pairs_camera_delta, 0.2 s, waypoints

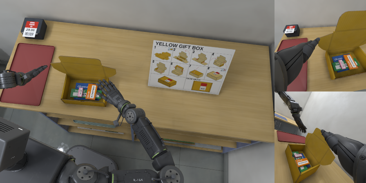R -151 32 1130, -50 2 86, -45 -86 -24, 25, tips 47 87 63, 23 121 81, 3 129 86, -15 122 82, -34 103 71. L -471 -56 1210, 60 43 68, 8 81 -58, 25, tips 49 -87 62, 23 -120 82, 4 -129 85, -15 -122 82, -33 -103 72. Base. Camera 1303, 0 -35 -93

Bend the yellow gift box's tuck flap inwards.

R: position x=-44 y=-52 z=+0 rotation rx=+2.0 ry=-1.5 rz=-2.6 grip=-1 thumb thumb_x=+0 thumb_y=+0 thumb_z=+0 index index_x=+0 index_y=+0 index_z=+0 middle middle_x=+0 middle_y=+0 middle_z=+0 ring ring_x=+0 ring_y=+0 ring_z=+0 little little_x=+0 little_y=+0 little_z=+0 | L: position x=+4 y=-13 z=+0 rotation rx=-2.0 ry=+6.4 rz=-9.9 grip=-1 thumb thumb_x=-1 thumb_y=-1 thumb_z=+0 index index_x=+0 index_y=+0 index_z=+0 ring ring_x=+0 ring_y=+0 ring_z=+0 little little_x=+0 little_y=+0 little_z=+0 | base forward=+0 left=+0 turn_left=+0.0
